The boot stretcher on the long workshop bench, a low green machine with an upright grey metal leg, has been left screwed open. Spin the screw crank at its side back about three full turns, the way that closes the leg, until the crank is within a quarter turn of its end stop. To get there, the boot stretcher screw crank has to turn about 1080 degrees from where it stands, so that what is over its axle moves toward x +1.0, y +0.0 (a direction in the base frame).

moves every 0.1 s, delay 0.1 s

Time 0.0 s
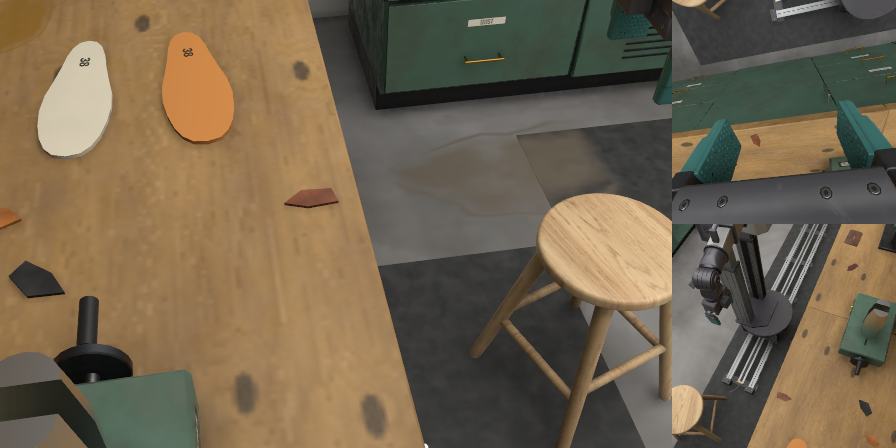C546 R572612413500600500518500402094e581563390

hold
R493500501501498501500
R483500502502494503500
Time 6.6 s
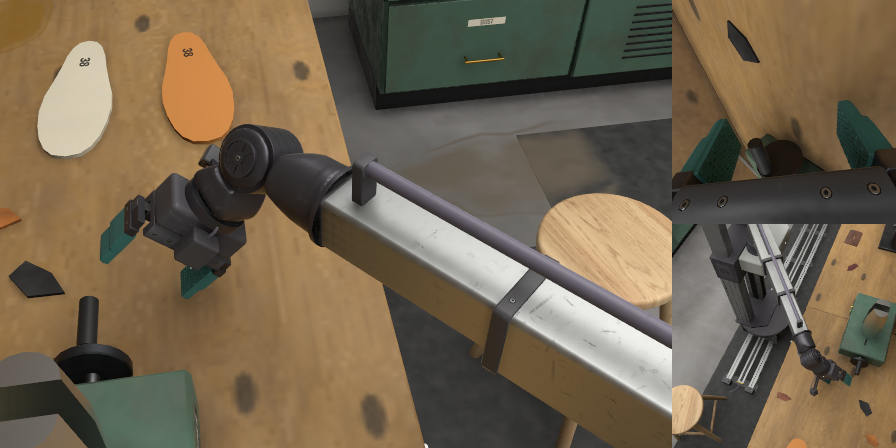C546 R446668398430571488570571512094e499633388

R469498488499500502500
R472498485499500502460
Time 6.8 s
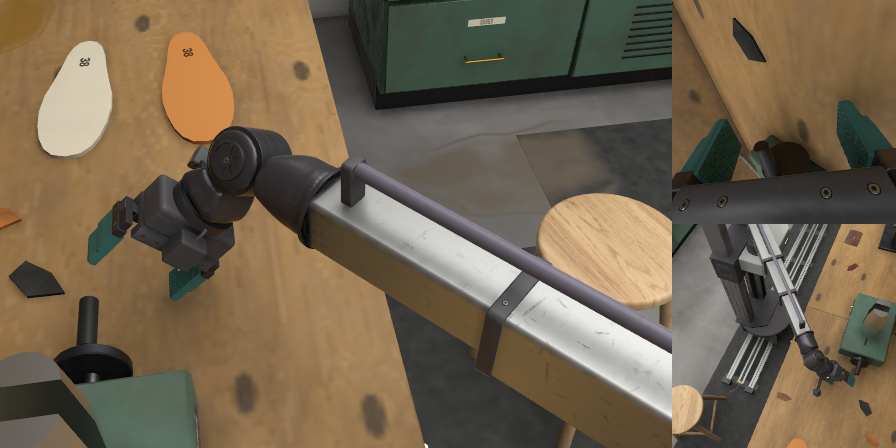C546 R439667396429570488569572512093e492633386

R479498479
R486499474500500501461
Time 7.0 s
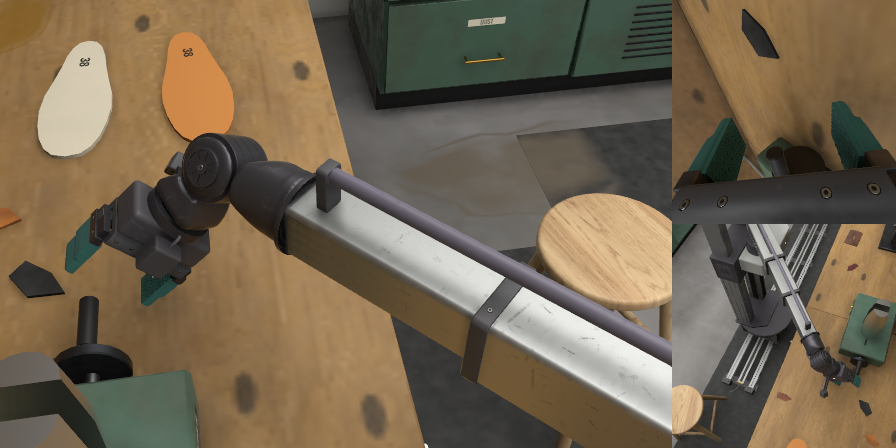C546 R434667393429569488568572511075e488633383

R495499473
R500499476500500501466
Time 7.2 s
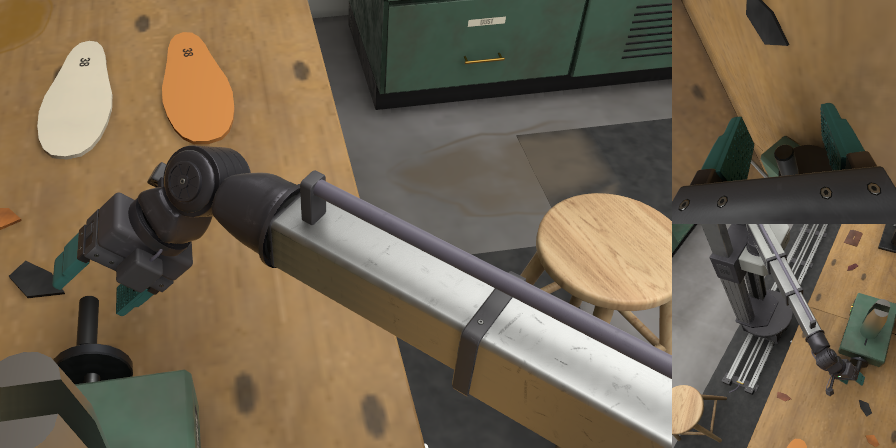C546 R431667387428569488568573511057e487633378

R502500483
R501500490
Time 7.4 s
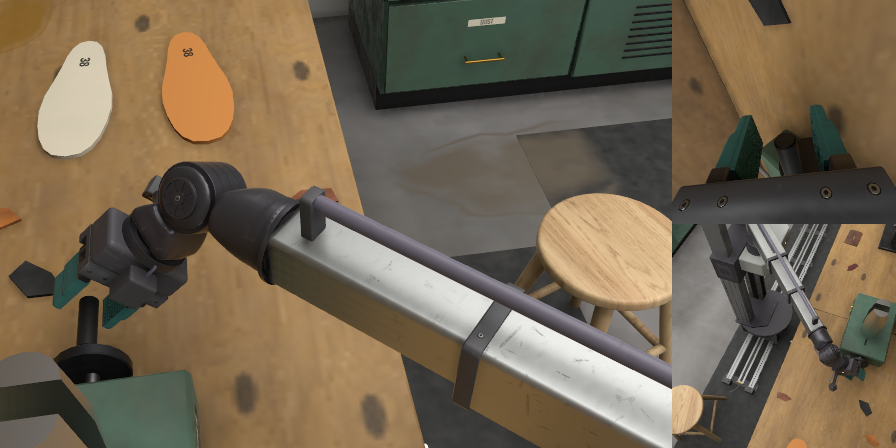C546 R432667384428568488567573512044e487633376

hold
hold
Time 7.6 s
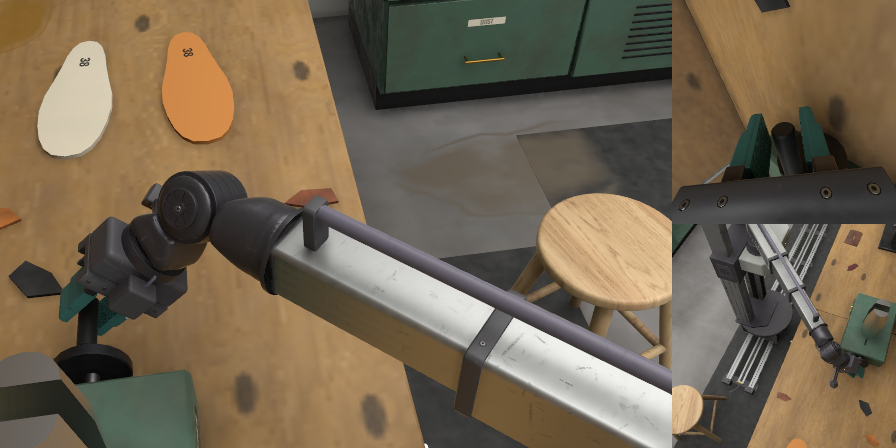C546 R432666381428568488567573511028e488633373

R500500500500500500490
hold
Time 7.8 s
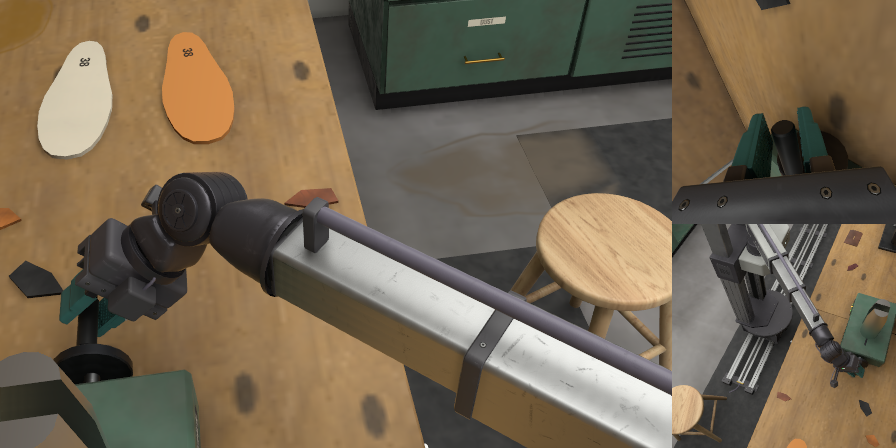C546 R432666381428568488567573511023e488633373

hold
hold
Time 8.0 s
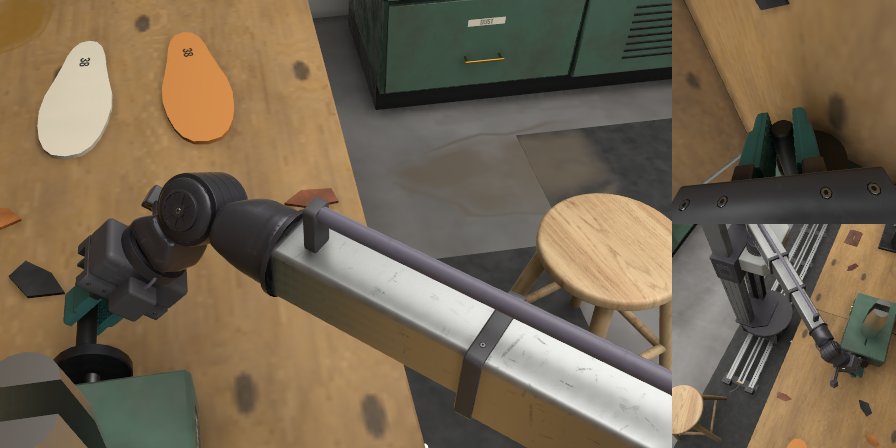C546 R432667381428568488567573511020e488633373

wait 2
R494499499500500501500
R488498498500500502500
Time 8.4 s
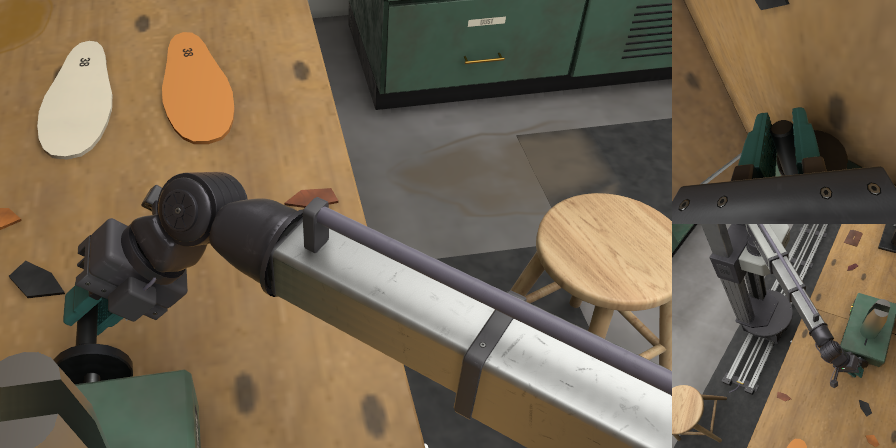C546 R432667381428568488567573511020e487633373

R485500498500500500500
R487502498500500498500
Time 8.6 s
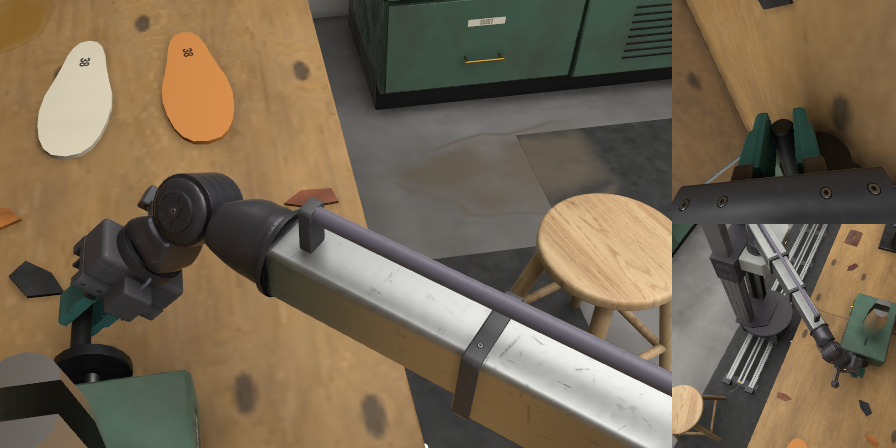C546 R430667381428568488567573511020e486633373

R488504498501500497500
R487507498501500495500
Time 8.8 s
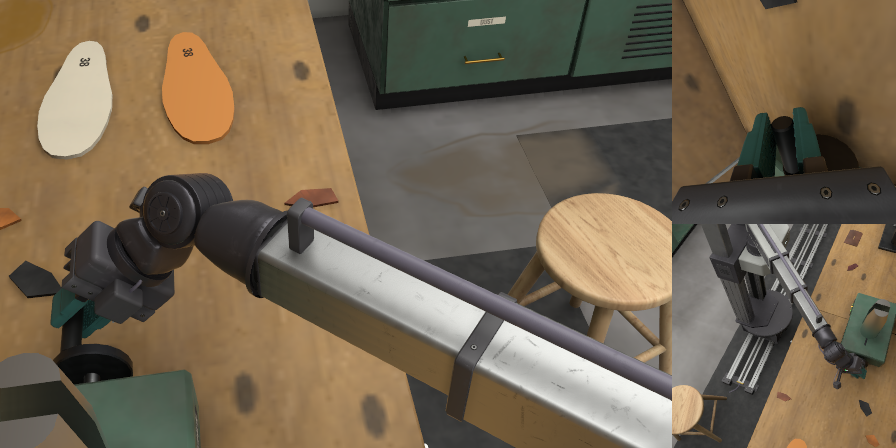C546 R428667381430570488569571512021e483633373

R492511499502500491500
R497515500502500487500
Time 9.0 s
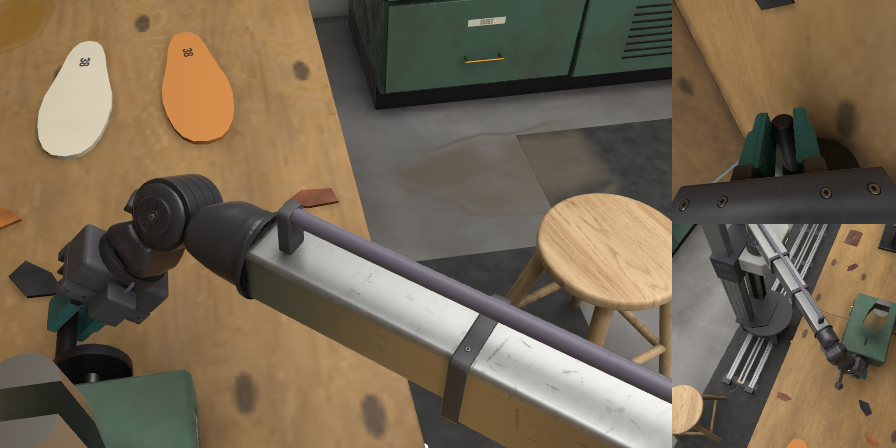C546 R427669380434574489573567512019e480633372

R500517500502500484500
R503515500503500484500
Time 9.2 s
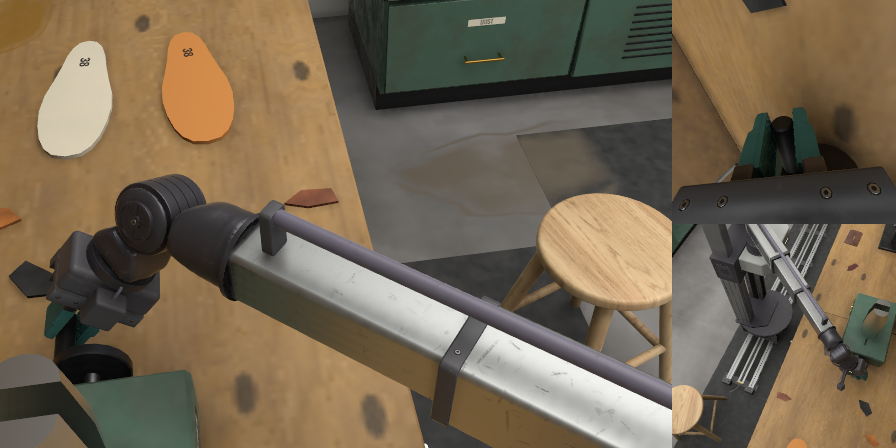C546 R426673380442581490579559513020e475633372

R505513500503500485500
R506511500502500485500
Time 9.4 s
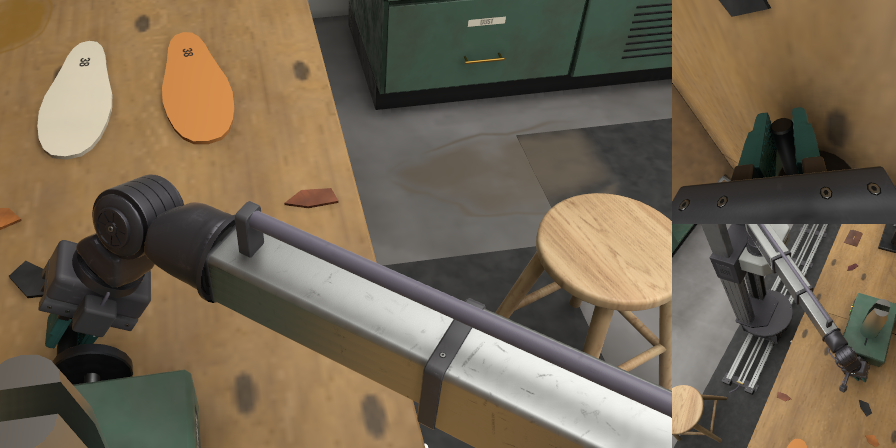C546 R426676380451587492586550514019e471633371

R508510501502500487500
R509507501502500489500
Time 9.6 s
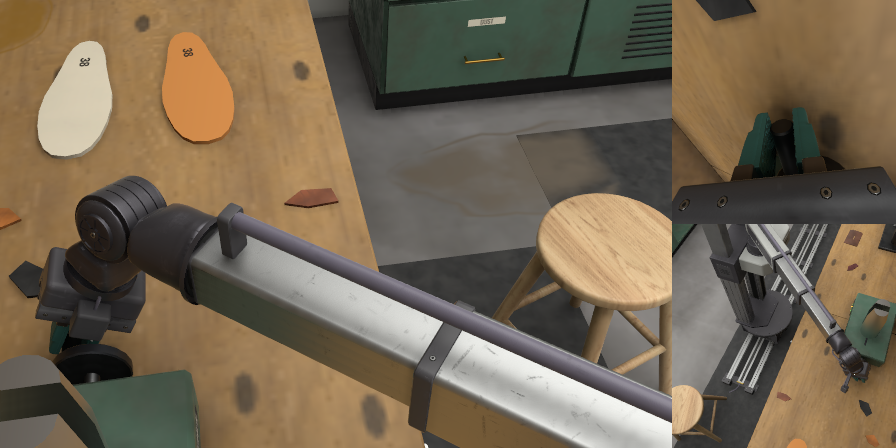C546 R427678380460592493590540515020e468633371

R511504502501500492500
R513502502501500494500
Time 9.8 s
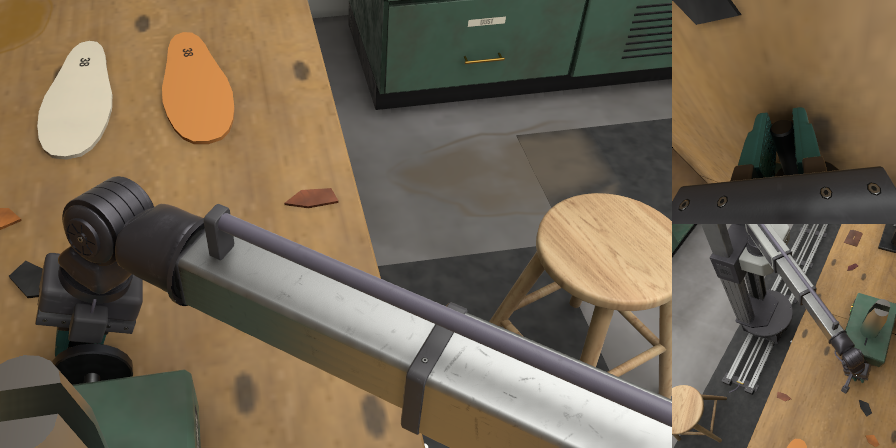C546 R429679381467594494593534516020e467633371

R515501502501500496500
R516500502
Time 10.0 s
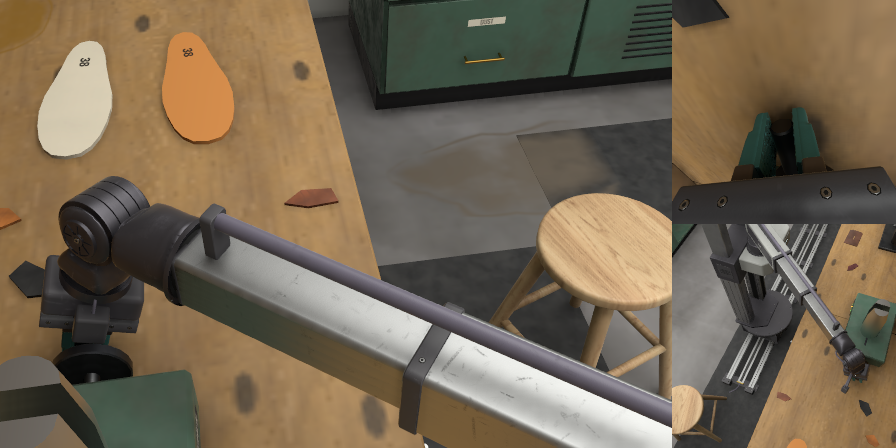C546 R431680381470595495594531516020e468633371

R518500503
R518499503
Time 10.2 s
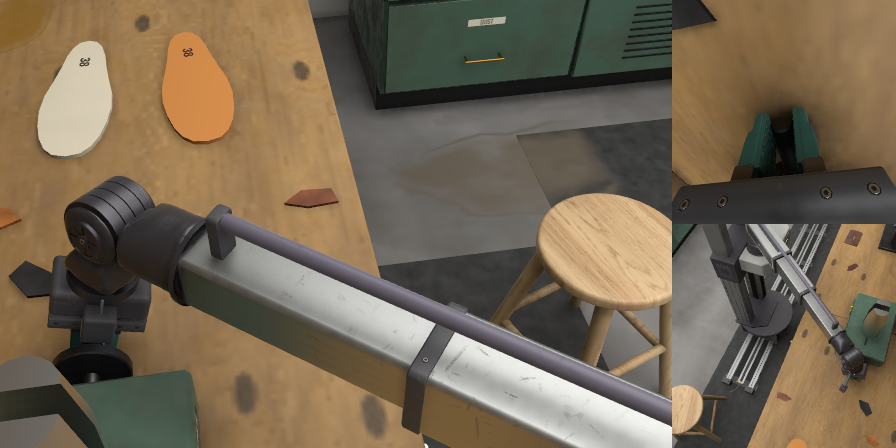C546 R434680381471596496594530516019e470633371

R517499503499500502500
R515497503499500504500
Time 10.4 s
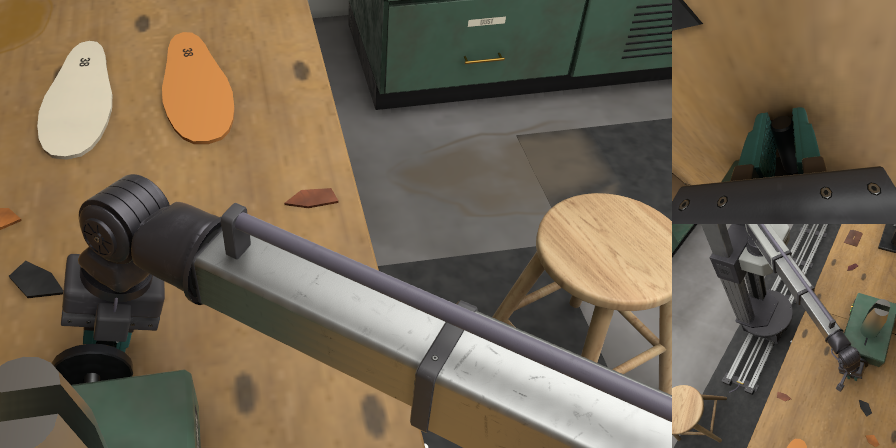C546 R437680382470595495594530516020e474633372

R512496502499500507500
R509495502499500508500
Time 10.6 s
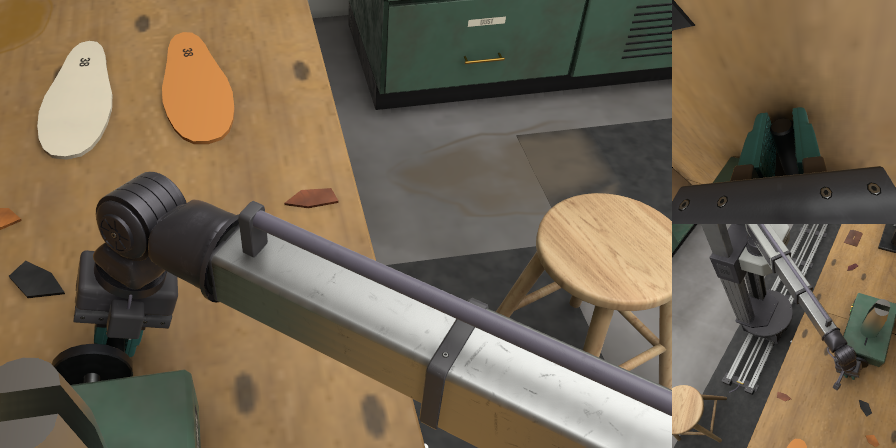C546 R438679382468594495593533516020e476633372

R506493501498500511500
R504489501498500513500
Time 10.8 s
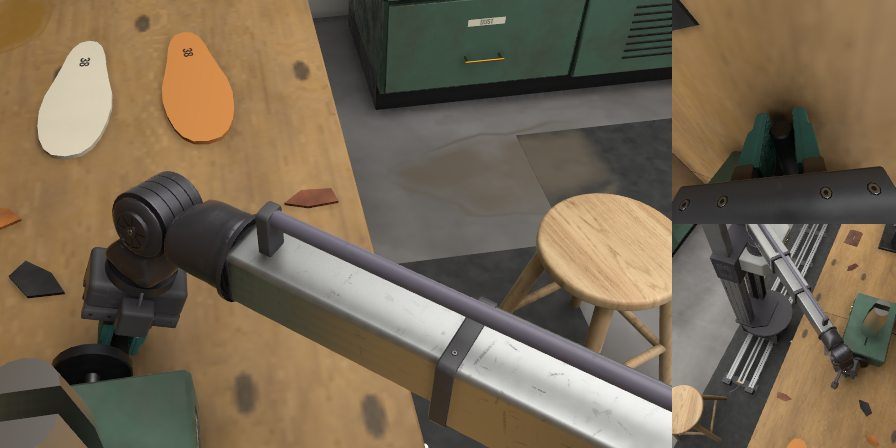C546 R439678382460592493590540515020e481633372

R502487500498500514500
R499486500498500514500
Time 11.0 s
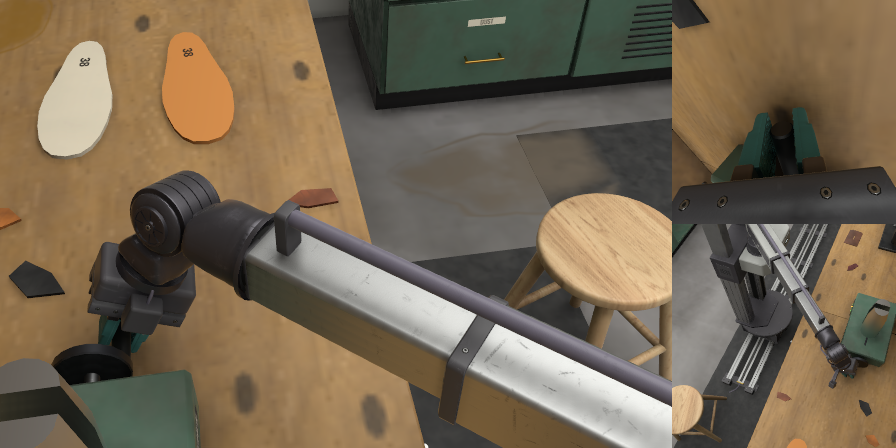C546 R439676382452587492586549514020e485633373

R496487500498500514500
R493487500498500513500
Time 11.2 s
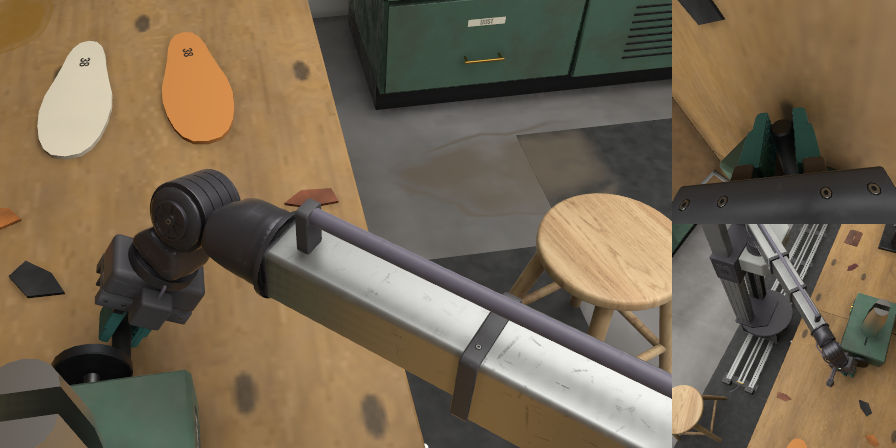C546 R440673382443582491581557514020e489633373

R490489499498500511500
R487490499499500509500
